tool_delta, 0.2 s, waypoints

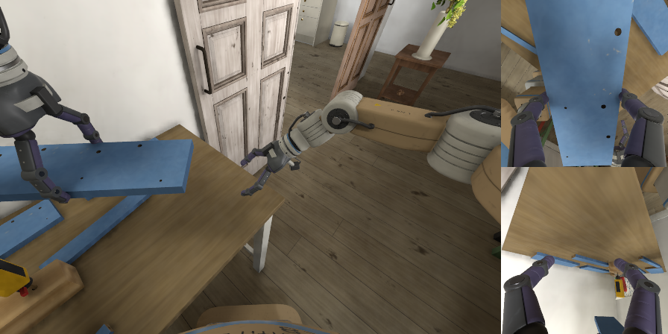R -17 456 368, -71 70 -3, 4 0 -100, 94, tips 0 -56 146, 0 55 146. L -286 253 229, 0 100 0, -6 0 100, 103, tips 0 59 147, 0 -60 147. Base. Camera 593, 0 75 66, 100 0 0

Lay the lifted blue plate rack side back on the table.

R500500501500500500501i500500500 L501500499500500500485t500455494i500566486 B501495481
